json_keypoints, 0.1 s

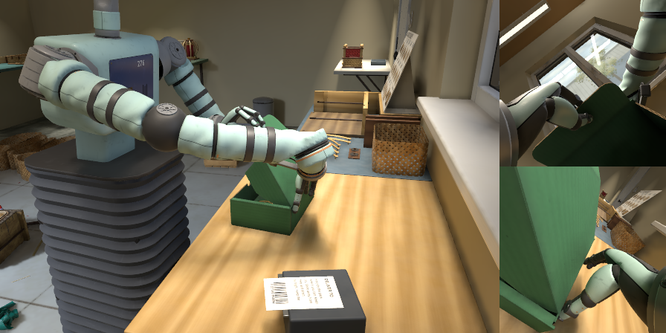R 579 -42 864, -20 5 -98, 7 100 4, 81, tips 12 -11 103, 17 89 104, 4 90 105. L 464 -18 1021, 93 -14 -34, -34 5 -94, 0, tips 13 -33 104, 18 -43 105, 2 -42 105. Base. Camera 779 -897 1279, -34 87 -35, 93 35 -2
{"right": {"points": [603.1, -48.1, 980.9, 575.2, -92.1, 861.7, 581.9, 8.2, 865.5], "thumb": [12.2, -10.6, 103.0], "index": [17.1, 89.2, 104.2], "middle": [3.5, 89.7, 105.3]}, "left": {"points": [352.2, -0.6, 1061.7, 460.3, -17.2, 1011.3, 467.0, -18.2, 1030.1], "thumb": [12.5, -32.7, 104.2], "index": [18.1, -42.8, 105.5], "middle": [1.7, -41.9, 104.9]}, "base": [0.0, 0.0, 0.000]}

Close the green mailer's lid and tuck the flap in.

{"right": {"points": [602.7, -48.0, 980.8, 574.9, -92.1, 861.6, 581.4, 8.2, 865.3], "thumb": [12.5, -10.8, 103.7], "index": [18.1, 89.5, 104.4], "middle": [3.6, 89.8, 105.3]}, "left": {"points": [345.8, 0.9, 1038.8, 460.4, -16.8, 1006.5, 464.1, -17.3, 1026.2], "thumb": [16.6, -61.2, 89.1], "index": [15.3, -22.8, 94.9], "middle": [4.0, -33.2, 99.0]}, "base": [0.1, 0.0, 0.000]}
